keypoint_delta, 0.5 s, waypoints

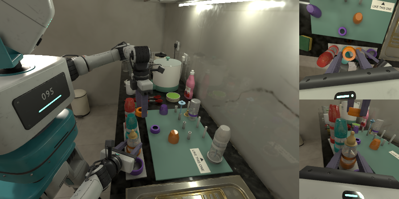R -60 531 490, 32 37 87, 94 1 -34, 54. L -26 402 572, 1 100 1, 41 0 -91, 55. Base. Camera 589, 1 51 86, 100 -3 0

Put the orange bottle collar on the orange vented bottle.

R501500500508502497489502504 L468511423514500519482500478 B500500500
